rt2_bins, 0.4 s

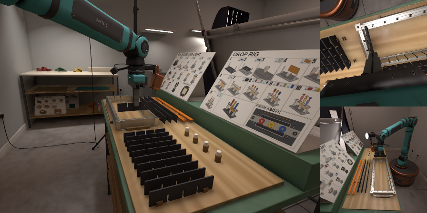R 598 275 113, 1 -1 -100, 18 98 -1, 2. Camera 314 -360 299, 52 81 -27, 85 -53 5

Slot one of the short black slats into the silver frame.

0 141 201 128 128 126 128 255
